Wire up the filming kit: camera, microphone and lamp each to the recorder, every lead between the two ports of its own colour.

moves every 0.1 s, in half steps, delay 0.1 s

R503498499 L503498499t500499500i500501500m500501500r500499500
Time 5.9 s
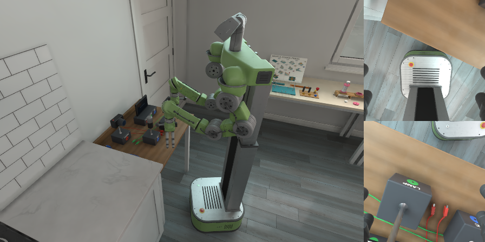C537 R486732589500600500505500400126t518426647i518574647m482574647r482426647e556695566 L481732508500600500495500600126t518574647i518426647m482426647r482574647e548685474

L498498503502490501500t500494500i500506500m500506500r500494500
L491498514505474503500t500488500i500512500m500512500r500488500
L483494523507456507500t500489500i500512500m500512500r500489500
L478490531509442508500t500491500i500511500m500511500r500489500
L477488537507434507500t500494500i500511500m500511500r500489500
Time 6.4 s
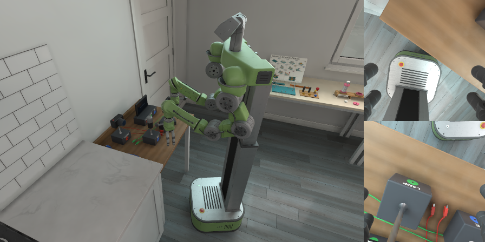C537 R487732589500600500505500400126t518426647i518574647m482574647r482426647e556695566 L478731512496600503471496596107t518562647i518439647m482439647r482562647e547687475

L476486539506432506500t500495500i500511500m500511500r500489500
L475484536505432503500t500495500i500511500m500511500r500489500
L475482536504432500500t500493500i500511500m500511500r500489500
L475480536503432499500t500492500i500511500m500511500r500489500
L477480537504432498500t500491500i500511500m500511500r500489500
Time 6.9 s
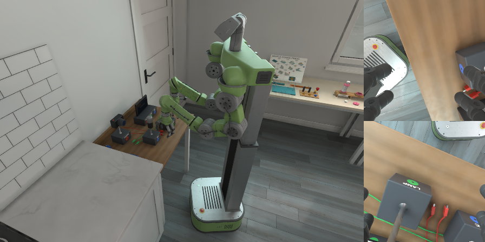C537 R487732589500600500505500400126t518426647i518574647m482574647r482426647e556695566 L470727522491600503420491559081t518552647i518455647m482455647r482545647e539689481

L478480536507432497500t500491500i500505500m500505500r500495500
L476478534507432497500t500491500i500504500m500504500r500496500
L476476534507432497500t500492500
L476476534507432497500t500497500i500510499m500510499r500490499
L478476536509432496500t500486497i500524494m500524494r500475494
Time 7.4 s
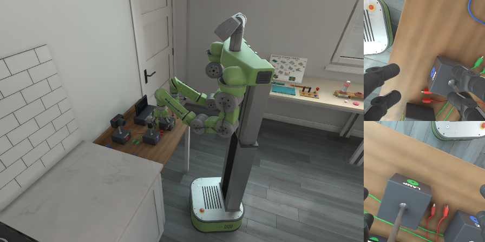C537 R487732589500600500505500400126t518426647i518574647m482574647r482426647e556695566 L463722532492600503400493498059t518538647i518464647m482464647r482537647e528686489

L477476533510432499500t500496499i500504499m500504499r500496499
L477476533509432501500t500501500i500492501m500492501r500508501
L476476534509432501500
L477478533511432502500t500503501
L477480533510432504500
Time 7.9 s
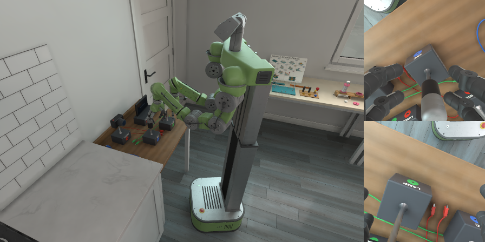C537 R487732589500600500505500400126t518426647i518574647m482574647r482426647e556695566 L455716542491599505422496438053t518536646i518466646m482466646r482534646e519684497

L477480533508432505500
L477480533507434507500i500499500m500499500
L475484532507432507500
L475488532506432506500
L477496526503444507500
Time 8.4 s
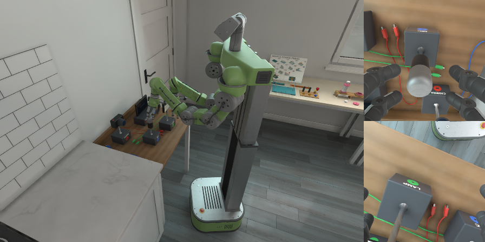C537 R487732589500600500505500400126t518426647i518574647m482574647r482426647e556695566 L448711552483598503475499403056t518536647i518464646m482464646r482535646e514682505

L482504517503462507500
L493506507502478504500
L500502500
hold
hold
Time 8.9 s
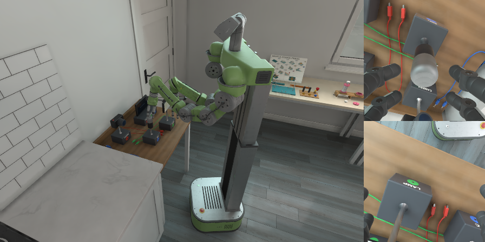C537 R487732589500600500505500400126t518426647i518574647m482574647r482426647e556695566 L444712555479598499501500400056t518536647i518464646m482464646r482535646e511680509

hold
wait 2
L504498498
L505498496
hold
hold
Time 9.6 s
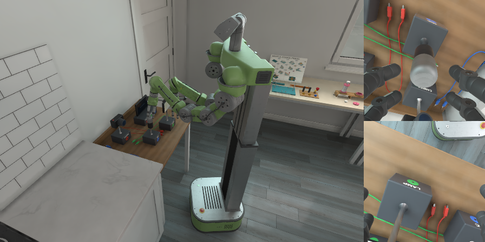C537 R487732589500600500505500400126t518426647i518574647m482574647r482426647e556695566 L444712555479598500500500400056t518536647i518464646m482464646r482535646e512681509

hold
L498510499
L497524498500502500500
L494538498
L494546498502502501500
L494548498
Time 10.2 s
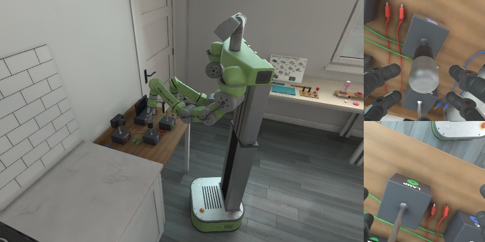C537 R487732589500600500505500400126t518426647i518574647m482574647r482426647e556695566 L443717555480598499499499400056t518536647i518464646m482464646r482535646e512682508

L492546497
L494536498
L497526498
L499512497
L501502498500500500500
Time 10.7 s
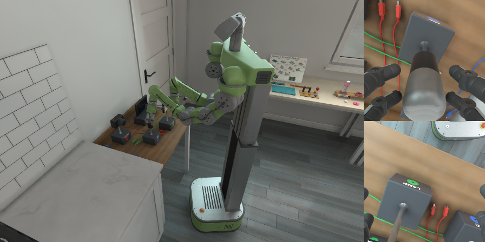C537 R487732589500600500505500400126t518426647i518574647m482574647r482426647e556695566 L441729555479598500499500400056t518536647i518464646m482464646r482535646e512685507

hold
hold
Lt500497500i500503500m500503500r500497500
Lt500495500i500505500m500505500r500495500
Lt500495500
Lt500494500i500505500m500505500r500495500
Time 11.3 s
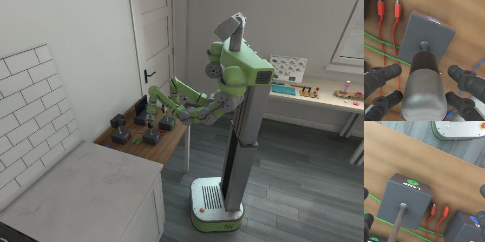C537 R487732589500600500505500400126t518426647i518574647m482574647r482426647e556695566 L441729555479598500499500400051t518534647i518466646m482466646r482533647e512685507

Lt500494500i500505500m500505500r500495500
Lt500494500i500505500m500505500r500495500
Lt500494500i500505500m500505500r500495500
Lt500494500i500505500m500505500r500495500
Lt500494500i500505500m500505500r500495500
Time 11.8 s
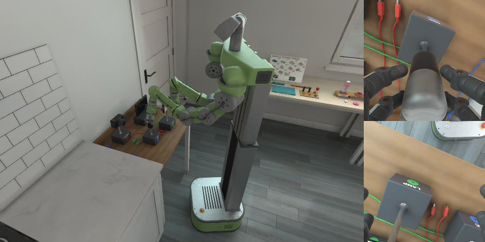C537 R487732589500600500505500400126t518426647i518574647m482574647r482426647e556695566 L441729555479598500499500400035t518525647i518474646m482474646r482526647e512685507

Lt500497500i500505500m500505500r500495500
Lt500500499i500505500m500505500r500495500
Lt500491497i500510497m500510497r500490497
Lt500477490i500528487m500528487r500471487
Lt500470486i500537480m500537480r500462479
hold
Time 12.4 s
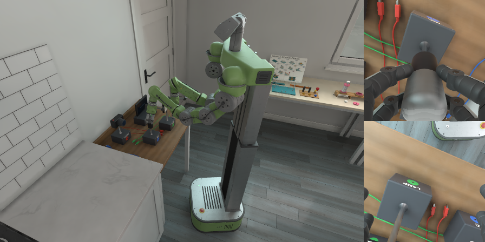C537 R487732589500600500505500400126t518426647i518574647m482574647r482426647e556695566 L441729555479598500499500400024t519520646i518480646m482480646r482520646e512685507

Lt499470484i500540477m500540477r500461477
Lt499468482i500543473m500543473r500457473
Lt499473486i500537480m500537480r500463480
hold
Lt499468482i500543473m500543473r500457473
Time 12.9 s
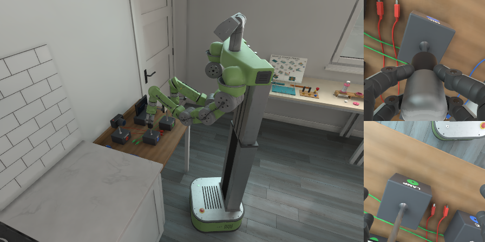C537 R486732589500600500505500400126t518426647i518574647m482574647r482426647e556695566 L441730555479598500499500400021t519517646i518481645m482481645r482519645e512686507

L503488499t499465478i500547468m500546468r500453468
L504482498t499465479
L507474485r500454468
L511466471m500546469
L512466451
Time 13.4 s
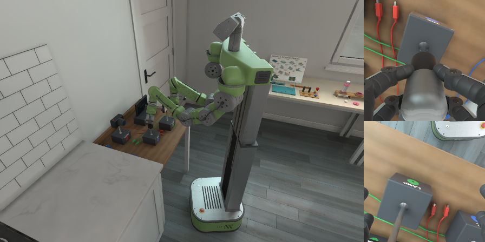C537 R486732589500600500505500400126t518426647i518574647m482574647r482426647e556695566 L441729553480598500499500400020t520517646i518480646m482481645r482518645e512686506

L513470435
L516464430
L515468431
L514476433
L514484433
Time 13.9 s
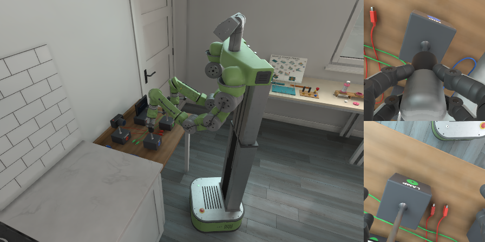C537 R486732589500600500505500400126t518426647i518574647m482574647r482426647e556695566 L445725538480598501499500400020t520517646i518481645m482481645r482518645e517692497

L512480432
L513482430
L516482430
L516484430
R504498498 L515486431
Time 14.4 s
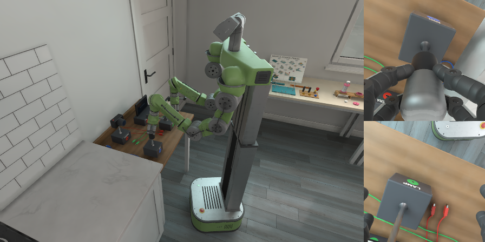C537 R486732589500600500505500400126t518426647i518574647m482574647r482426647e556695566 L448725517480598501499500400020t520517646i518481645m482481645r482518645e523697487

L515486434
L513484442
L511486453
L510494466
L507502478
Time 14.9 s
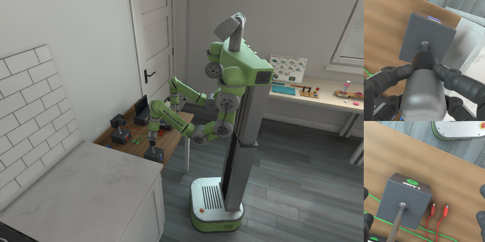C537 R486732589500600500505500400126t518426647i518574647m482574647r482426647e556695566 L451725502480598500499500400020t520517646i518481645m482481645r482518645e529700479

L506506487
L505504496
L504498500
L504494500
hold
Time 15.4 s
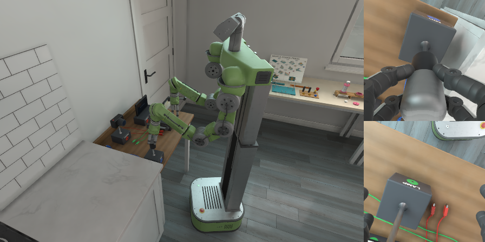C537 R486732589500600500505500400126t518426647i518574647m482574647r482426647e556695566 L451729499479598500499500400020t520517646i518481645m482481645r482518645e530702478

hold
L503492502
hold
R504500498t500503500i500498500m500498500r500502500 L503504502t499473486i500538479m500537479r500463479
R503506488503494499500t500508500i500492500m500492500r500508500 Lt499490496i500514495m500514495r500486495
R502514475506486499500t500512500i500488500m500488500r500512500 L506502499t500501500i500499500m500499500r500500501
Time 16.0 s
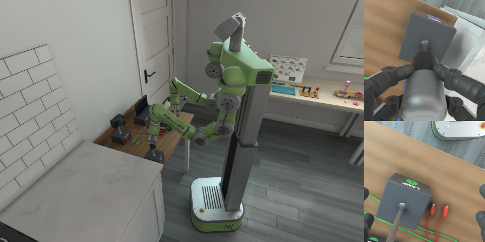C537 R487732588500600500505500400126t518428647i518572647m482572647r482428647e556695566 L451729499479598500499500400020t520517646i518481645m482481645r482519645e530702478

R496528450509474496500t500510500i500489500m500489500r500511500 L503500499t500501500i500499500m500499500r500501500
R491538428513460494500t500508500i500490500m500490500r500511500 L502498501t500500499i500498500m500498500r500500499
R480538419514446492500t500506500i500496500m500496500r500504500 L503500499t499500499i500498500m500498500r500500499
R470530420511438493500t500505500i500496500m500496500r500504500 Lt499504499i500494500m500494500r500503499
R455518432507436493500t500499500i500499500m500499500r500501500 Lt498511500i500487501m500488501r500510500
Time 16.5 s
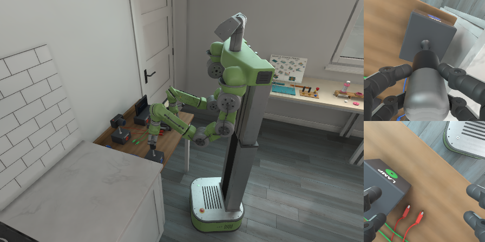C537 R484741572503599512541510409098t518443647i518558647m482558647r482443647e557699567 L452729499479598500499500400029t521522646i518478646m482479646r482524646e530702477

R445508449504434490500t500505501i500482500m500482500r500518500 L506498499t498518500i500483501m500484501r500518500
R432498469499434487500t500498500i500499500m500499500r500501500 L507492500t498524499i500482501m500481501r500519501
R425490488496434488500t500504500i500495500m500495500r500505500 L510482499t499514500i500488500m500486500
R420482504494434487500t500500499i500506499m500506499r500493499 L513466499t500504500
R417478516493436484500 L514454500r500502500
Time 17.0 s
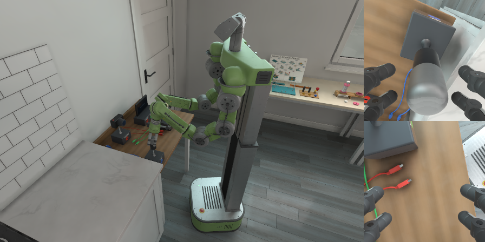C537 R466742562505598516587504450088t518446647i518550647m482550647r482450647e540696564 L452726499479598500499500400074t518547646i518457647m482457647r482544647e530701478

R415472529493436484500 L513456499
R421472540492434486500i500502500m500502500 L512464500499494502500
R429470550491434487500 L517462503500478512500
R439470556493436489500 L523458505500462519500
R453468563492436490500 L520468506503446518500
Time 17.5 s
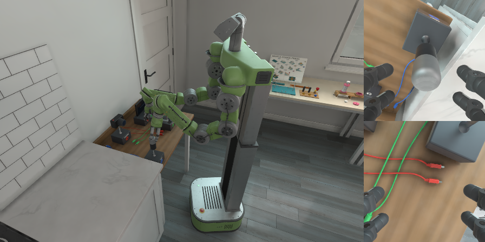C537 R444735571512598515599487510092t518446647i518554647m482554647r482446646e516684564 L456714499473596497510500400074t519545646i518456647m482455647r482545647e532697478

R469468568490434494500 L514484509509438515500
R490470572489436498500 L505496508519438507500
R506470573490436501500 L501500506528440501500
R524472572489440503500 L502504501533442497500
R534476562490448505500 L504506500534446495500
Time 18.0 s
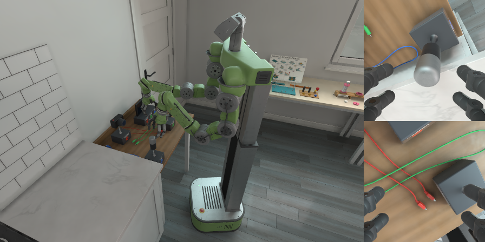C537 R439728590507599512574487566092t518446647i518554647m482554647r482446646e510675572 L457712501469595495561516423074t519545646i518456647m482455647r482545647e533699480

R532482544492464505500 L509508501532450490500
R523488524496478502500 L512508500531456484500
R511494509499490502500 L510506499524466480500
L507504497517476480500
hold
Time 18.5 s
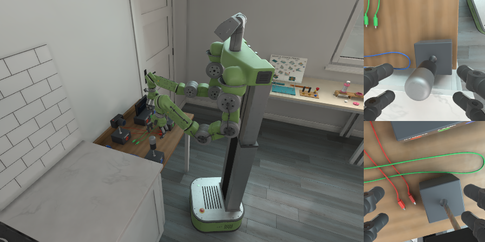C537 R445725599502600507556493583092t518446647i518554647m482554647r482446646e518674576 L460714502480598510589522460074t519545646i518456647m482455647r482545647e533696477

R501498498 L504500498502498497500
hold
hold
hold
hold
